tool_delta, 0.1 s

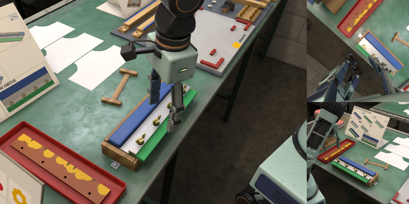R 47 470 451, -1 100 0, -44 -1 90, 80. Base. Camera 1520, 4 70 71, 100 -5 0

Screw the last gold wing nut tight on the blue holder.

R499499499501499500500 B500500500
